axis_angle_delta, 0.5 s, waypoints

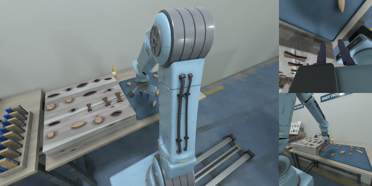R 435 -83 124, 1 0 -100, -80 -60 -1, 30. Base. Camera 12 148 629, 63 -32 -71, -45 -89 0

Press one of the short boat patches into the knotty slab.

position: 0.0 -8.0 -6.1; rotation: -0.06 -0.02 1.00 5.6
base: 0.0 0.0 0.0
